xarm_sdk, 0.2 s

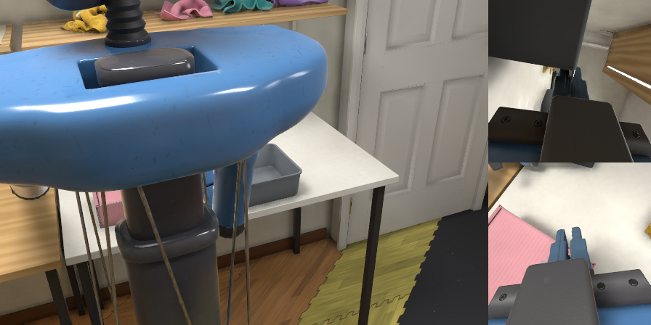R 536 -89 915, 59 49 -64, 64 -77 0, 9. L 733 71 856, 32 -95 0, 1 0 100, 4. Base. Camera -826 118 1584, 82 -31 -48, -37 -93 -3
right.set_servo_cartesian([535.9, -89.0, 915.5, 179.8, -50.1, 39.9])
right.set_gripper_position(78)
left.set_servo_cartesian([732.8, 71.1, 855.6, 90.3, 0.2, 18.9])
left.set_gripper_position(37)
base.move(0.0, 0.0, 0.0)

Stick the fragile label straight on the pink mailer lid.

right.set_servo_cartesian([535.6, -89.0, 915.7, 179.8, -50.1, 39.9])
right.set_gripper_position(84)
left.set_servo_cartesian([732.1, 71.0, 860.2, 90.6, 2.2, 18.9])
left.set_gripper_position(13)
base.move(0.0, -0.1, 0.0)
